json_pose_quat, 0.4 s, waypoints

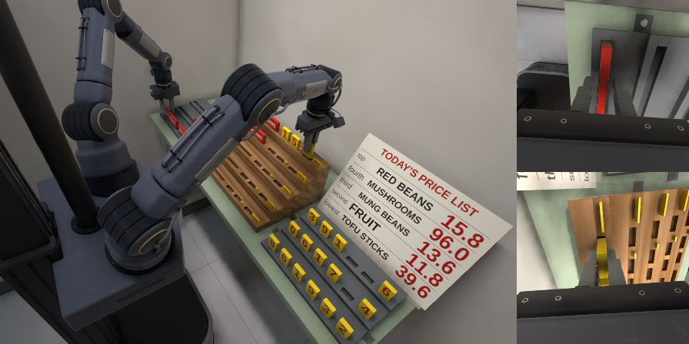R 610 -124 179, 0 0 -100, -100 -2 0, 11. L 378 517 30, 0 -1 -100, 100 1 0, 27. Base. Camera 26 -630 737, 45 59 -67, 83 -55 8
{"right": {"position": [0.610, -0.124, 0.179], "rotation": [0.000, 0.713, -0.701, 0.001], "gripper": 0.011}, "left": {"position": [0.378, 0.517, 0.030], "rotation": [0.003, 0.704, 0.710, -0.003], "gripper": 0.027}, "base": [0.000, 0.000, 0.000]}

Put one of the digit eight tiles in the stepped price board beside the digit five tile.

{"right": {"position": [0.612, -0.124, 0.160], "gripper": 0.000}, "left": {"position": [0.378, 0.518, 0.009], "rotation": [0.000, 0.704, 0.710, -0.001]}}
